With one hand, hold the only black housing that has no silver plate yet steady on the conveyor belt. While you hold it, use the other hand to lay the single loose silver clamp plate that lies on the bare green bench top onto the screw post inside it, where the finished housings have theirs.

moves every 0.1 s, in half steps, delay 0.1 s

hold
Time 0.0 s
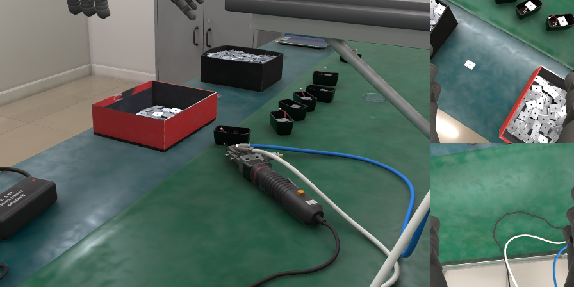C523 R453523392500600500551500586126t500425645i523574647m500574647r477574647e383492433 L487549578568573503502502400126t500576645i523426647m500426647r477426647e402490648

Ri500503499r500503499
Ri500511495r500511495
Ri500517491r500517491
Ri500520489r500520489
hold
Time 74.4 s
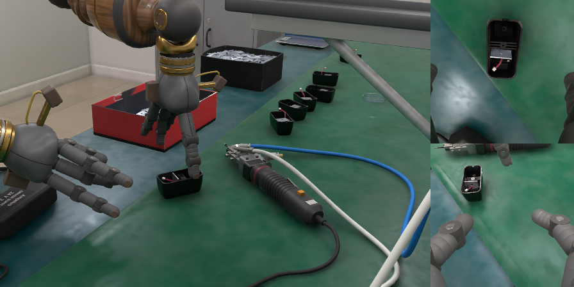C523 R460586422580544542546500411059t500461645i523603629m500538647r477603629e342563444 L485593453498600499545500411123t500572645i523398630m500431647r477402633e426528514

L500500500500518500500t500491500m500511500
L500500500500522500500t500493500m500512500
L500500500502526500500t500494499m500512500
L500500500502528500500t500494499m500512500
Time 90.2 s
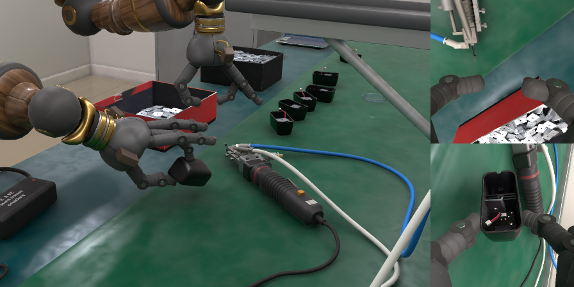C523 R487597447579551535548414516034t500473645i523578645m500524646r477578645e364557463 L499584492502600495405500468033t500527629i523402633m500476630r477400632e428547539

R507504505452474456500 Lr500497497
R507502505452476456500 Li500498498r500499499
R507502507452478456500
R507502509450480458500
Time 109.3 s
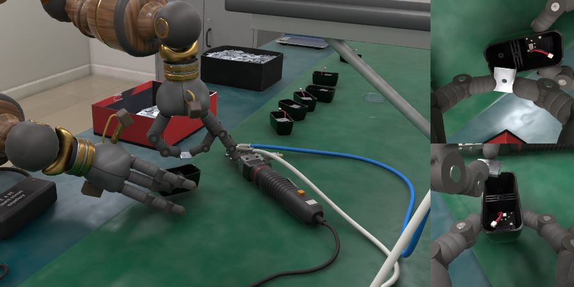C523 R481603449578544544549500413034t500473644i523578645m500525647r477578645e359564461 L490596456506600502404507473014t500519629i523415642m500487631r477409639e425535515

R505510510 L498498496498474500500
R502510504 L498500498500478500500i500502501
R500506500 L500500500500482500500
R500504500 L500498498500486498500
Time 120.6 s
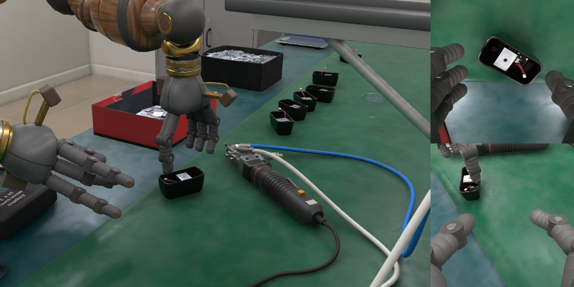C523 R461584418578544544549500413055t500463645i523603629m500536646r477602629e344565440 L489593455502600503453504412074t500552645i523458647m500460647r477458647e427532514

L498498500498464500500t500491500i500505500m500505500r500505500
L496498500498464500500t500490500i500505500m500504500r500505500
L496498498498462502500t500490500
L496498498498462502500t500494500i500501500m500501500r500501500
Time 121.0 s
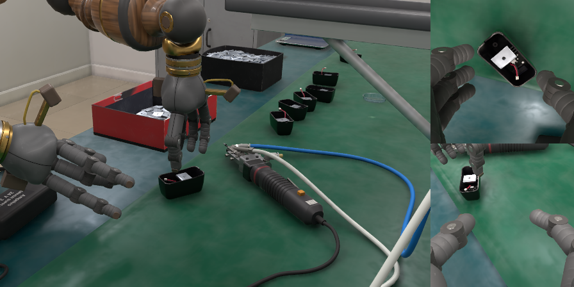C523 R461584418578544544549500413055t500463645i523603629m500536646r477602629e344565440 L489593455501600502480502402059t500542645i523465647m500465647r477465647e427532514

L498498498500464500500t500495499i500504499m500504499r500505499
L496500496500464500500t500497500i500501500m500501500r500501500
L495496494498464500500t500496500i500502500m500502500r500502500
L494498497498464502500t500490499i500504500m500504500r500504500
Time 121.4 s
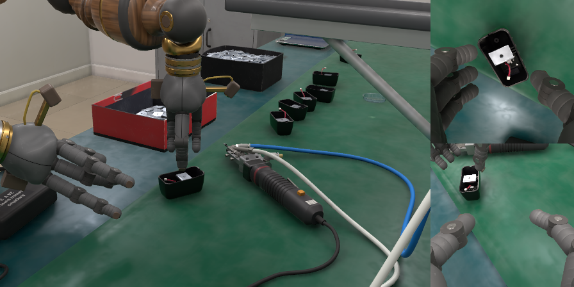C523 R461584418578544544549500413055t500463645i523603629m500536646r477602629e344565440 L488593454500600501509501400053t500538645i523467647m500467647r477467647e427531514

L494498497498464502500t500498500i500501500m500501500r500501500
L495498494498464500500t500499500i500499500m500499500r500499500
L495500494498466500500i500497500r500497500
L496498496500470500500
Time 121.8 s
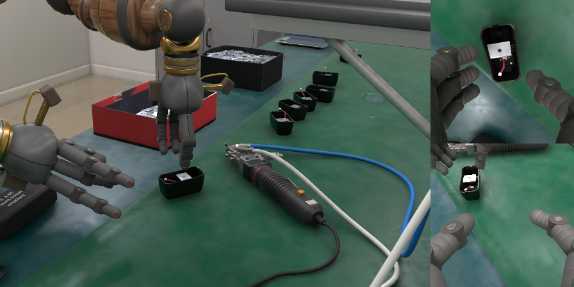C523 R461584418578544544549500413055t500463645i523603629m500536646r477602629e344565440 L487593453499600500535500406049t500534645i523468647m500468647r477468647e427532514

L496498496500474500500
L496498496498480500500m500499500
L498498498498484502500
L498498500500490502500
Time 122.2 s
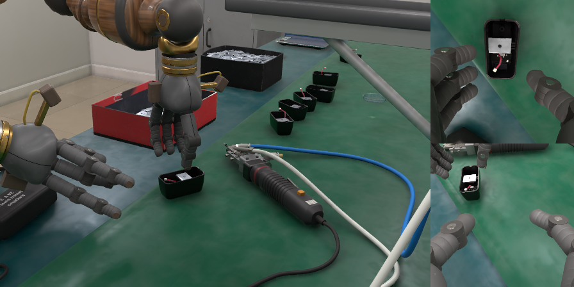C523 R461584418578544544549500413055t500463645i523603629m500536646r477602629e344565440 L486593453498600499550500414050t500534645i523467647m500467647r477467646e426532514

hold
hold
hold
L500522500
L500542502
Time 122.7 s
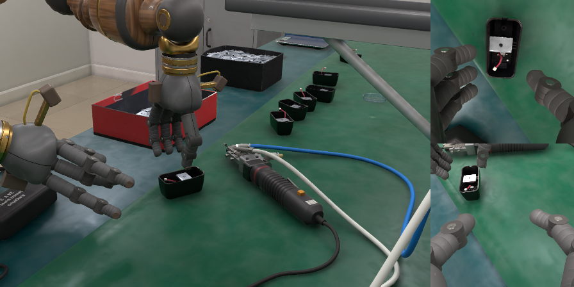C523 R461584418578544544549500413055t500463645i523603629m500536646r477602629e344565440 L486593453498600499552500414050t500534645i523467647m500467647r477467646e427531514

L500542504
L502534502
L500526500
L498518500
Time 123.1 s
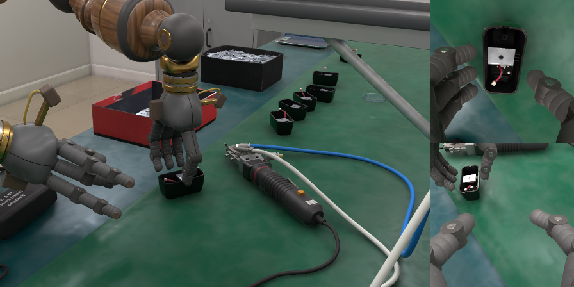C523 R461584418578544544549500413055t500463645i523603629m500536646r477602629e344565440 L486602453498600499552501414050t500534645i523467647m500467647r477467646e429530514

L500508500
L500502500
hold
hold
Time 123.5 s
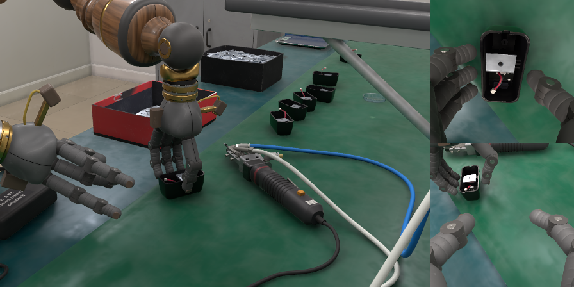C523 R461584418578544544549500413055t500463645i523603629m500536646r477602629e344565440 L486604453498600499552500414050t500534645i523467647m500467647r477467646e429529514

Lt500495500i500505500m500505500r500505500
hold
Lt500495500i500505500m500505500
Lt500499500i500501500m500501500r500501500
Lt500496500i500502500m500502500r500502500
Lt500498500i500501500m500501500r500501500
Lt500496500i500502500m500502500r500502500
Lt500498500i500501500m500501500r500501500
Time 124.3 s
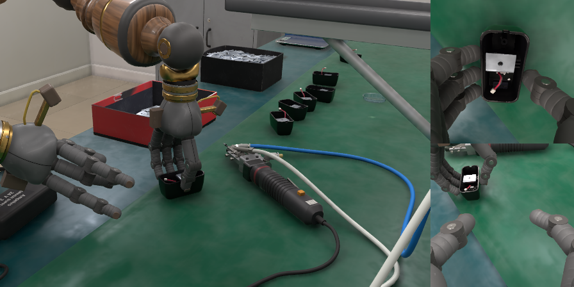C523 R461584418578544544549500413055t500463645i523603629m500536646r477602629e344565440 L486604453498600499552500414038t500528645i523472647m500472647r477472647e429529514

Lt500499500i500501500r500501500
Lt500501500i500501500m500501500r500501500
L500494500i500502500
L500486500m500502500
L500476500502500500500i500501500m500501500
L500466502504500502500t500499500
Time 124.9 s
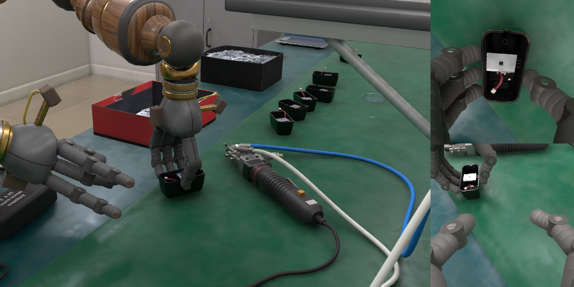C523 R461584418578544544549500413055t500463645i523603629m500536646r477602629e344565440 L486602453498600499552501414039t500529645i523473647m500473647r477473647e428530514

L505458514502504502500
L515458535500514500500
L525464560500524500500t500498499
L533472579502532500500
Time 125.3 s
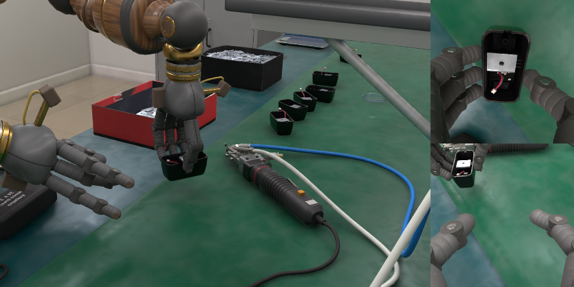C523 R461584418578544544549500413055t500463645i523603629m500536646r477602629e344565440 L489593458498600501545502411039t500529645i523473647m500473647r477473647e427535517

L538478589502534502500
L538482591500536502500
L538484591500536500500
L538486589500536500500
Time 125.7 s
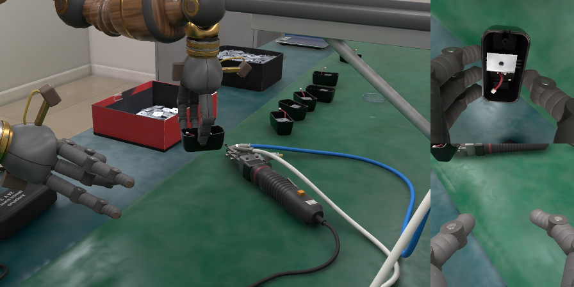C523 R461584418578544544549500413055t500463645i523603629m500536646r477602629e344565440 L497589477497600501520502402038t500529645i523473647m500473647r477473647e430543528

L538490589502536500500t500498500
L538496589502538500500
L538500591500538500500
L540500591500536500500m500501500
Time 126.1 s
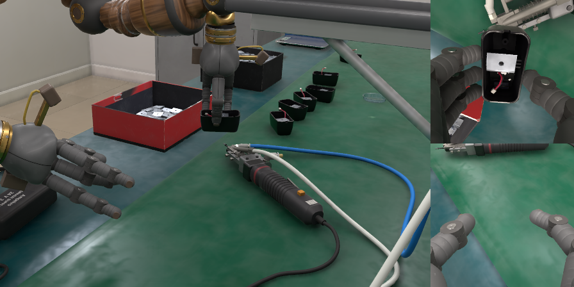C523 R461584418578544544549500413055t500463645i523603629m500536646r477602629e344565440 L506587497498600502492502400038t500529645i523473647m500473647r477473647e435547541

L533516577500530500500i500501499
L523542556500522500500r500501500
L513554533500514500500
L505548512
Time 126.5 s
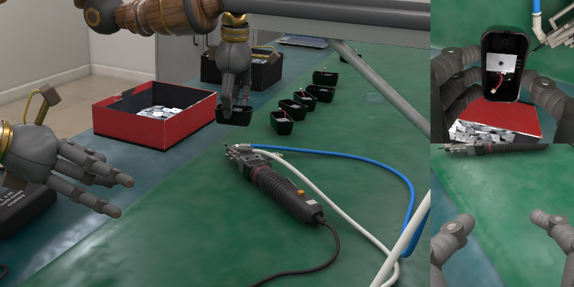C523 R461584418578544544549500413055t500463645i523603629m500536646r477602629e344565440 L512594512498600502472502404038t500529645i523473646m500473647r477473647e438549550

L500538502
L498528500500500500500i500502500
L500520500498500500500m500502499
L500514500496500500500r500502500
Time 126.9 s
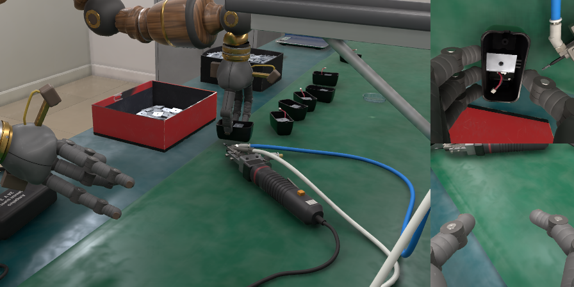C523 R461584418578544544549500413055t500463645i523603629m500536646r477602629e344565440 L512602513498600502470501405038t500529645i523473646m500473647r477473647e437549551

L500510502
L500506502
L500504500
Li500501500m500501500
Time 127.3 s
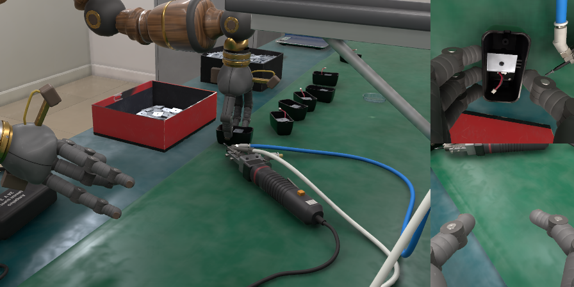C523 R461584418578544544549500413055t500463645i523603629m500536646r477602629e344565440 L513604513498600501470500405038t500529645i523473646m500473646r477473647e437549551

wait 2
Lt500504500i500495500m500495500r500494499
Lt500505500i500494500m500493500r500493499
Lt500506500i500493500m500493500r500493500
Lt500504500i500497500m500497500r500497500
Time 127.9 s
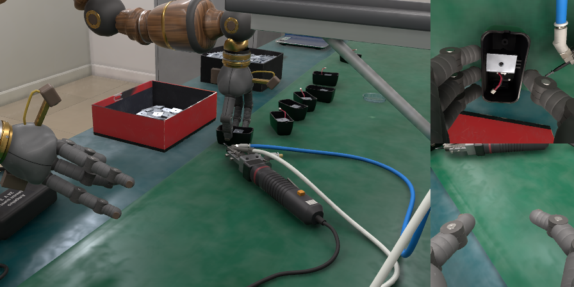C523 R461584418578544544549500413055t500463645i523603629m500536646r477602629e344565440 L513604513498600501470500405045t500532645i523469647m500469646r477469646e437549551

L498498500t500502500
hold
hold
hold
L500492500
